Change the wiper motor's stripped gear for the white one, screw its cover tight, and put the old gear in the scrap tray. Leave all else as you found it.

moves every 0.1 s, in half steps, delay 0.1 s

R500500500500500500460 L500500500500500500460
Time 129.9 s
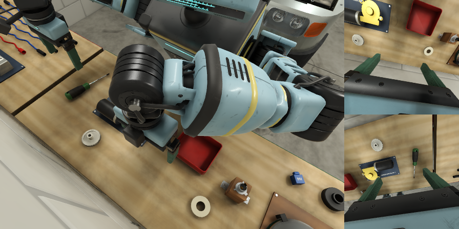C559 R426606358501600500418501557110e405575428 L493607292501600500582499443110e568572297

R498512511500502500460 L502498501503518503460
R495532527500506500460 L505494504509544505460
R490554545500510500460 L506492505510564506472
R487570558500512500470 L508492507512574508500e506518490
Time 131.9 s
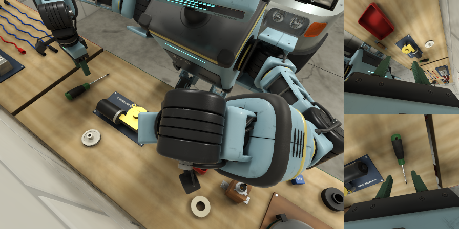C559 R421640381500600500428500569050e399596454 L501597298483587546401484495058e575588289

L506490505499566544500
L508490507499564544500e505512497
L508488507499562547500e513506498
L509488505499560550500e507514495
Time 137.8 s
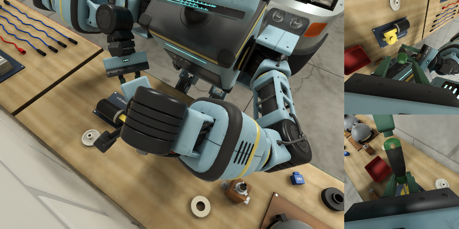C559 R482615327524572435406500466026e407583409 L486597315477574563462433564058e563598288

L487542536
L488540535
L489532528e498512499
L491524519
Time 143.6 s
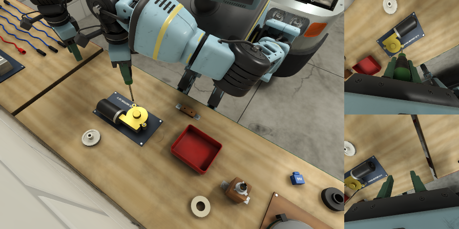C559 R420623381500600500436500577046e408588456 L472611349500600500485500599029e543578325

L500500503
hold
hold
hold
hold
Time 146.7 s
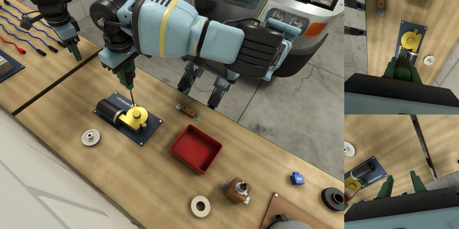C559 R420622382500600500436500577046e408588456 L471617350500600501452501412029e546568329

L497504503500380500500e506472521
L499504502500382500500e507470522
L499504502502382501500
L497504500503388500500
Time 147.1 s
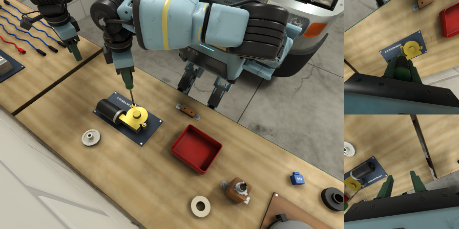C559 R420622382500600500436500577046e408588456 L471617350500600500538500407029e547562334

L497504500503396500500
L499504502502400501500e503494505
L499504502502400501500e504500498
L500504500502400501500e501504493
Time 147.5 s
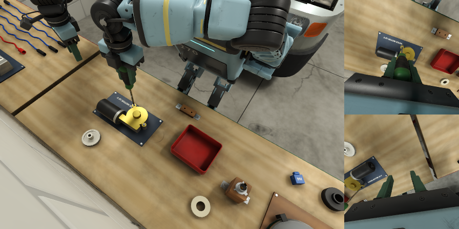C559 R420623382500600500436500577046e408588456 L471617350499600499592500461029e548559337

L499504502502400501500e501502496
L499504502502404501500e501502498
L499504502502434501500
hold
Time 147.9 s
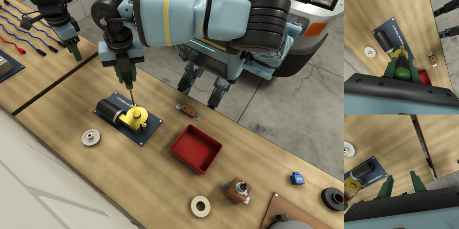C559 R420623382500600500436500577046e408588456 L472617350500600499595501530029e548559337

hold
L499504502502500501500
hold
L499498502
L500492500500504500500e501508490
L500490500500540500500e493540462
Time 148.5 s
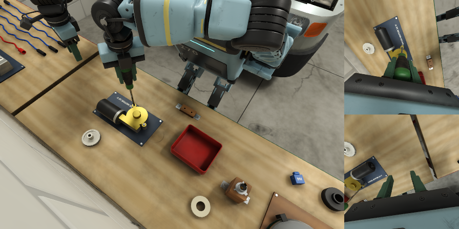C559 R420623382500600500436500577046e408588456 L472617350500600499593501536029e548559337

L501496498500586500500e488566447
L500500497500612500500
L498500499500618500500
L499498502499618502500e495526485
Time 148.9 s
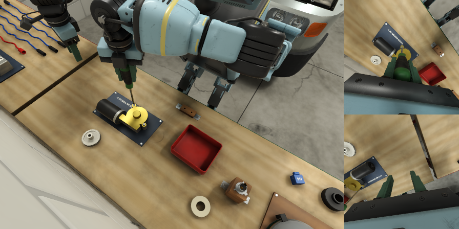C559 R420623381500600500436500577046e408588456 L472616350499600499598501482029e546569328

L499500502499618502500
L500500500498614499500e492520493
L500502500498608499500e497510497
L500500503500608500500
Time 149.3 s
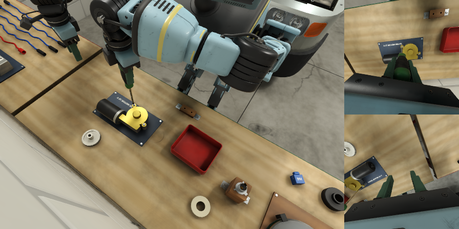C559 R420623382500600500436500577046e408588456 L471616350499600500549501413029e544575326

L500498503500612500500e494518495
L500500500499616502500
L500500500499618502500e491520495
L502502501498620499500
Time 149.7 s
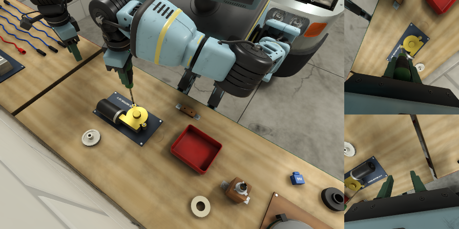C559 R420623382500600500436500577046e408588456 L471616351499600501468501405029e543578325

L500500500500620500500e490516499
L500500500500618500500
L501498498499618502500
L502502501499618502500e494514498
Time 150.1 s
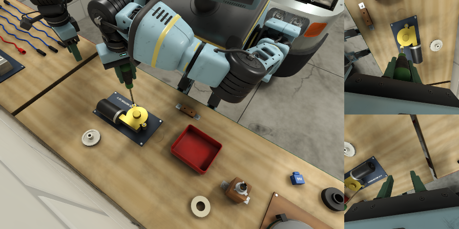C559 R420623382500600500436500577046e408588456 L471616351501600501406501465029e541582324

L500502500499620502500
L500500500500620500500
L500500500500618500500e494512500
L500500500499610502500e503496500
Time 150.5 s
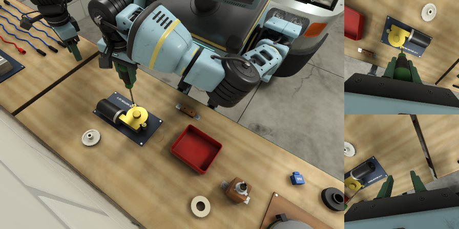C559 R420623382500600500436500577046e408588456 L472616351501600500414501552029e539586324

L500500500499594502500
L500502500500564500500
L500510500500528500500
L500512500500480500500
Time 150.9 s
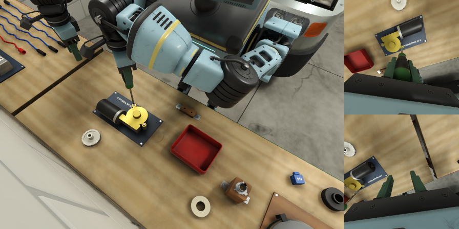C559 R420622382500600500436500577046e408588456 L472617351501600500466501594029e539587324

L500508500500426500500e507492498
L500508500501392498500e508486499
L498508499501380498500e504488501
L500508500501380498500e506490500
